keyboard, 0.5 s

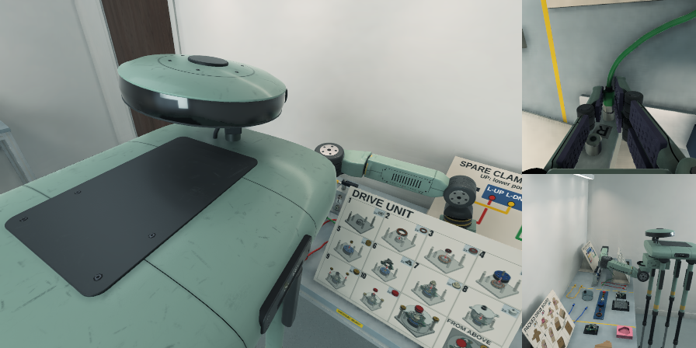R 601 638 505, 24 96 -17, -77 29 57, 14. Base. Camera 681, 1 55 84, 100 -2 0

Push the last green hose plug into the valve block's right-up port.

> z16
